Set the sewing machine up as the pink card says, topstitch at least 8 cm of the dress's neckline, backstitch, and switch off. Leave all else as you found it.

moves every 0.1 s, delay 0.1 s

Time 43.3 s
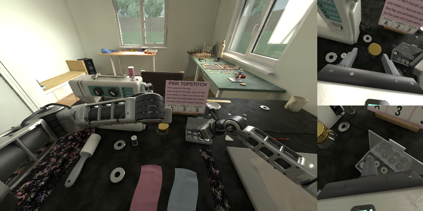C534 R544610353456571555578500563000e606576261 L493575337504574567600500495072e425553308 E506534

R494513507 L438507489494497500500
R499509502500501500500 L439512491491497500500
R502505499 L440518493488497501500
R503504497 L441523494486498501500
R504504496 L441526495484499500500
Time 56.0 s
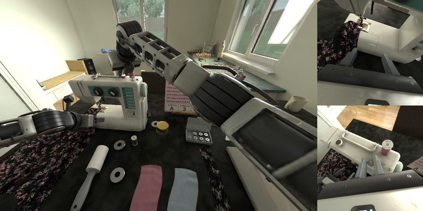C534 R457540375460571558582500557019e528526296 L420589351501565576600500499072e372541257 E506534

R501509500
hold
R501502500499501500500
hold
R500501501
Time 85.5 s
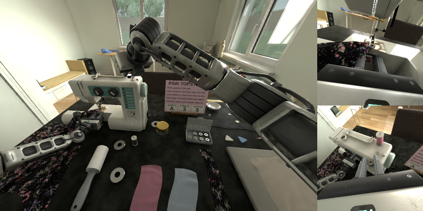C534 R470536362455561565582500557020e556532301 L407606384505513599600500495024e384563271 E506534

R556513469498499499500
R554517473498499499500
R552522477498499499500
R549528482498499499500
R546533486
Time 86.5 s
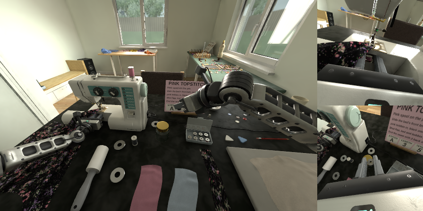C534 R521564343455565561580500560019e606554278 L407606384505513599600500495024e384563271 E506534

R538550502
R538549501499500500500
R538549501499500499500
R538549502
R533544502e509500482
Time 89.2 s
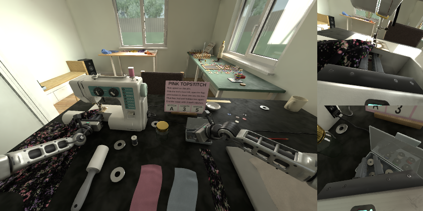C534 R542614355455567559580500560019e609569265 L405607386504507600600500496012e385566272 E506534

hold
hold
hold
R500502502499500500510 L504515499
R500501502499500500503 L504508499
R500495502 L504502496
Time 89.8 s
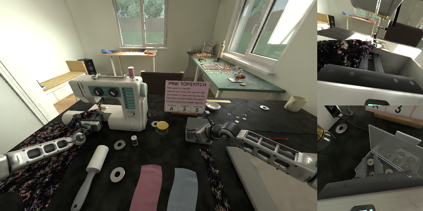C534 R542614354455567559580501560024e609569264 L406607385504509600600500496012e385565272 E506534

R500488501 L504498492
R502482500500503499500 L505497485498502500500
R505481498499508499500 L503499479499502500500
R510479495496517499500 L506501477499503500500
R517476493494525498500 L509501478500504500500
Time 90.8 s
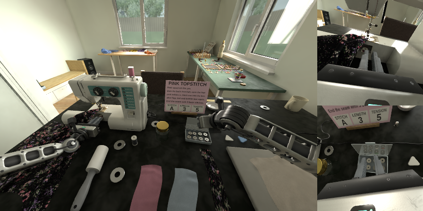C534 R555593349498577564600501503022e610565266 L410606373510513599600500490012e379559264 E506534

R504495498498507499500
hold
hold
hold
L496505493491498501500
L492511487481495502500
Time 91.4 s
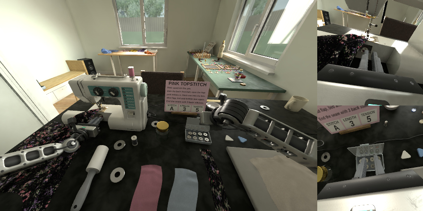C534 R557591348505579561600500492022e608564270 L410606373509514599600500491012e379559264 E506534

L494514488477496502500e493476501
L498518493477498501500e497480507
L499517499480500501500
L501513505486500500500
L502505510493500500500
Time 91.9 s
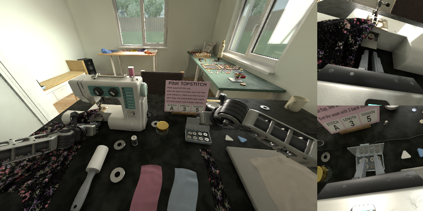C534 R557591348505579561600500492022e608564270 L407613369504550587600500495012e377550266 E506534

L501498511
L501491510
L500486510
L501485510
L501486507
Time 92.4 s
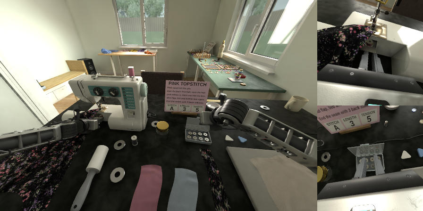C534 R557591348505579561600500492022e608564270 L408610375504553585600500495012e378548270 E506534

L501489507
L500492507
L500496507
L501498507
L501498507
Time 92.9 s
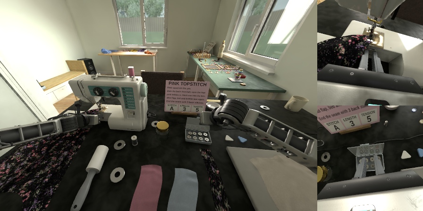C534 R557591348505579561600500492022e608564270 L408606378504553585600500495012e379546272 E506534

hold
L500495498
L498488486
L492483476499499500500
L479478473497496500500
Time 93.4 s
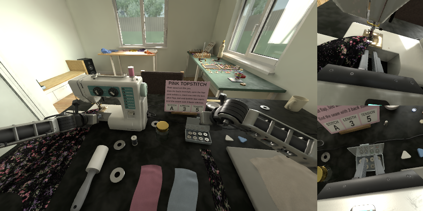C534 R557591348505579561600500492022e608564270 L408602375504553585600500495012e378545270 E506534

L467477477496493500500
L456476480494491500500
L449475482493490499500
L447474483493489499500
L457479486494491500500
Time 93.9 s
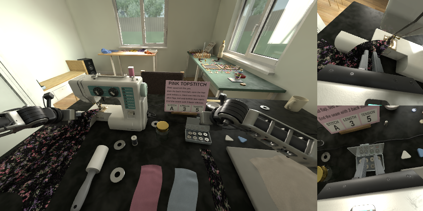C534 R557591348505579561600500492022e608564270 L387590364492561579600500510012e372537255 E506534

L478489493
L494498498499499500500
hold
L500500500
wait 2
L487510504500497500488
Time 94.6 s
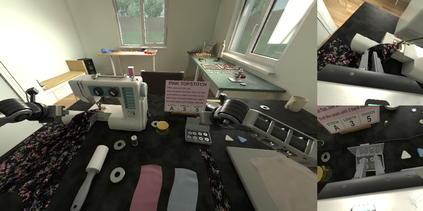C534 R557591348505579561600500492022e608564270 L378585361488564576599500516012e371535250 E506534

L474521508500494500500
L468527510499493500500
L469525509500493500500
L476522510500495500500
L484518511500496500500
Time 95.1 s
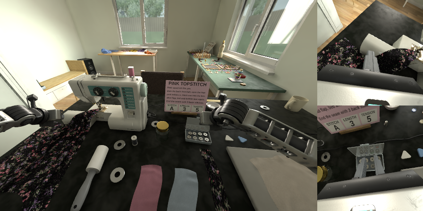C534 R557591348505579561600500492022e608564270 L365596365480564574597500526000e372537255 E506534

L492514512
L498511511
L501509509
L503506507
L508504504
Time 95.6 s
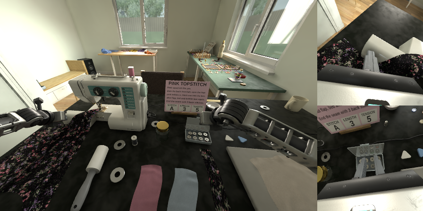C534 R557591348505579561600500492022e608564270 L362602370478564573596500528000e374540263 E506534

R500500503 L516504503
R499495518 L522504502
R498491533 L523504502
R498497536 L523504502
R499507531 L523504502
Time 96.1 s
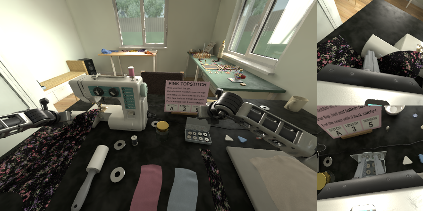C534 R556589357505579561600500492022e605563274 L370602370478564573596501529000e374540263 E506534

R500516522 L523504502
R499519512 L523504502
R498517496 L524504502
R496519481 L523504502
R495518474 L523504502e502499506
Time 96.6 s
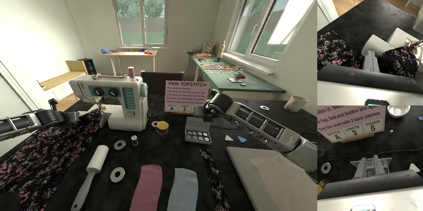C534 R556595362505579562600500492022e601565278 L381602369477564573596501529000e375541264 E506534

R494512473 L523504502
R495512474 L523504502
R496515475 L522504502
R496518479 L518504502
R496520483 L513504503
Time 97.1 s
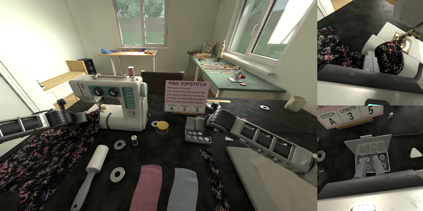C534 R553602348505579561600500492022e605569270 L391602368478564573596501529000e375541266 E506534

R497521488 L511504503
R498520492 L509503502
R499517496 L506498497
R499514498 L504493490
R500510499 L500488486
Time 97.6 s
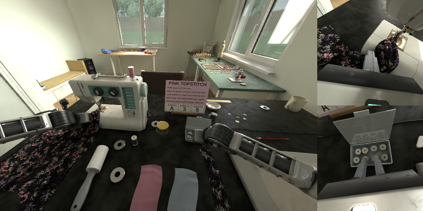C534 R552612343505579561600500492022e606573265 L395602366478564573596500528000e376541266 E506534

R500508499 L496486485
R500506500 L498491490
hold
R500505500
hold
hold
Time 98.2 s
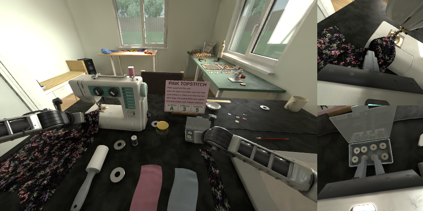C534 R552614343505578562600499492022e606574264 L394597361478564573596500528000e373539261 E506534

R501488502 L511481491509506502540
R501471506e503486510 L523461481519513505540
R503455517 L530451481523517510540
R505454526 L533453490522518516518
R506458535 L537456501522519524500
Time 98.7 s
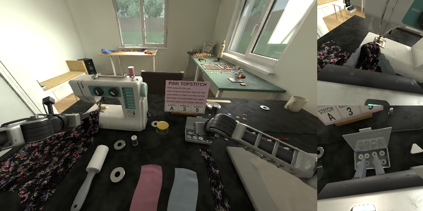C534 R553601348505579561600500492022e606569268 L403582355488542590599506510058e371536251 E506534

R507466539 L540456508523519530500
R507480540 L542456512524519533500
R507495537 L541460512522518532500
R505510526 L526475507514511521500
R502520513 L509490502506504508500
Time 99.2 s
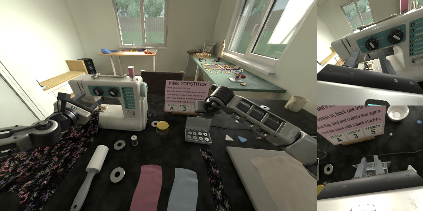C534 R557589367505579561600500492022e600562279 L424560359509502600582556491058e371537254 E506534

R500521499
R499514491
R497507484 L500501500
R496504478
R495503474
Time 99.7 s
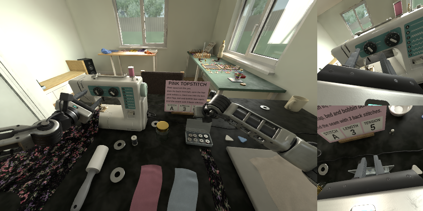C534 R556597364505579561600500492022e600565278 L425559359510500599580559492058e372537254 E506534

R495506472
R495511472
R495515472
R496521474
R497526478
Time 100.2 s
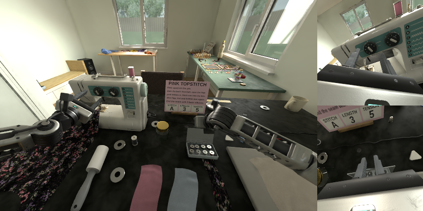C534 R553601349505579561600500492022e605568271 L425559359510500599580559492058e372537255 E506534

R497520485
R497520489
R499518493
R500516496
R500512499
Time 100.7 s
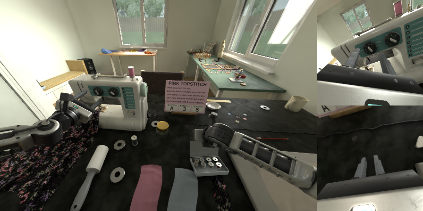C534 R552612343505579561600500492022e606573265 L425559359510500599580559492058e372537255 E506534

R500510499
R500506500
hold
hold
hold
R500496496 L501499511
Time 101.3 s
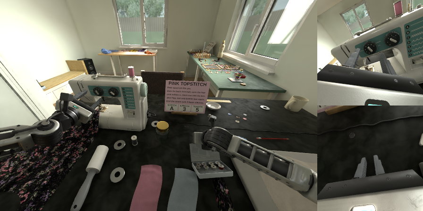C534 R552615343505579561600500492022e606574264 L425559359510500599580559492058e372537255 E506534

R500493492 L502498522
R501492490 L503499524
R501492489 L502500519
R501492488e507494496 L501499511
R501493488
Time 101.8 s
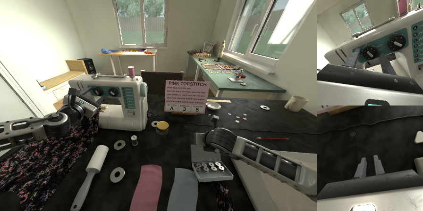C534 R552612339505579561600500492022e608573262 L425559368510500599580559492058e374540261 E506534

R500494489
R500495489
R500496490
R501497491
R501497491
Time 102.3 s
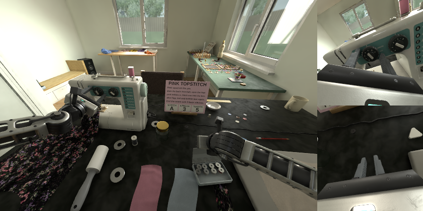C534 R552609333505579561600500492022e610571260 L426559369510500599580559492058e374540262 E506534

R501495492498500500500
R499486492493499501500
R498474492487498501500
R497467491483497501500
R497465490481497501500
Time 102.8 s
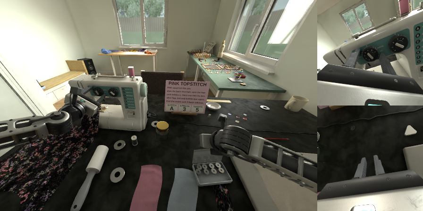C534 R553602328504585553600500493022e611568262 L426559369510500599580559492058e374540262 E506534

R498467487480496501500
R497470482480495500500e496477521
R497479474480493500500e501472515
R498487468480493500500e504474508
R500494477486496500500e503485503
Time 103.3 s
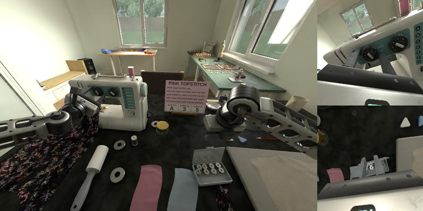C534 R551586319500598521600500502022e609557273 L426559369510500599580559492058e374540262 E506534

hold
hold
hold
hold
R499510502500498500520e502498499 L500500500500500500482
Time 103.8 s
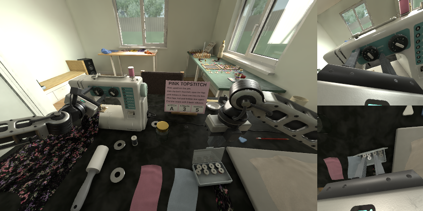C534 R551585314499600509600500506022e610553273 L426559369510500599580559492058e374540262 E506534

R499520504e502499498
R500521505500498500500e502501497
R500517503 L499499500500500497500
R500514501 L499499500498500483500
R500511500 L500499500496500467500
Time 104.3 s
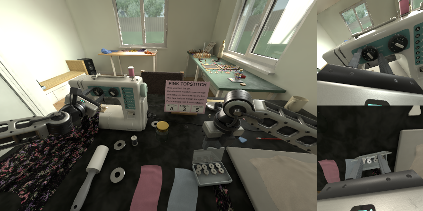C534 R551594315499600509600500509042e611554272 L426559369510500599583555491047e374540262 E506534

R500506500 L500499500496500458490
R500502500 L499499500496500457500
L499499500496500458500
L499499500496500458500e500498501
L499499500496500457500
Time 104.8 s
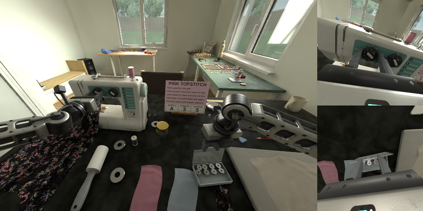C534 R551596315499600509600500509042e611555272 L426559369510501599598484490047e374541262 E506534

L499499500496500460500
L499499500498500474500
hold
hold
hold
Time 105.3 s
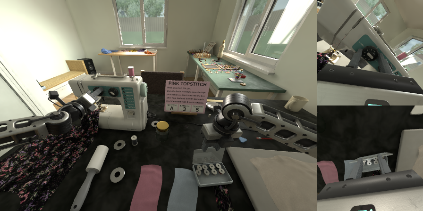C534 R551596315499600509600500509042e611555272 L426559369511500599580441492047e374541262 E506534

R500500500500499500479 L499499500500500500511
hold
hold
hold
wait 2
R500498502500501500490 L501501494
